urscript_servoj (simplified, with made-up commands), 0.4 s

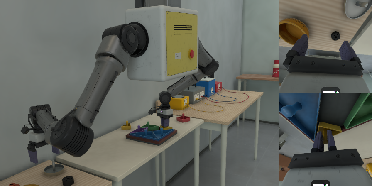R joints -7 68 -40 107 48 -57 -36, 267 -436 822, 0 0 -100, 96 -30 0, 14. L joints -7 43 -9 113 41 -95 22, 346 383 905, 0 0 -100, 0 -100 0, 94. Torso joints 496. Base. Camera -602 995 1357, 59 -79 -19, -81 -59 -4
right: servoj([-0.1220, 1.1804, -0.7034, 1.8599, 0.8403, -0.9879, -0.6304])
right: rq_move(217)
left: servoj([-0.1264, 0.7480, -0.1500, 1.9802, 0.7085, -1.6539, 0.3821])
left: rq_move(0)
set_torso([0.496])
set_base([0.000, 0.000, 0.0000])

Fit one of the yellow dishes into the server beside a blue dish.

right: servoj([-0.1287, 1.1680, -0.7104, 1.8321, 0.8315, -0.9666, -0.6416])
right: rq_move(232)
set_base([0.000, 0.000, 0.0001])
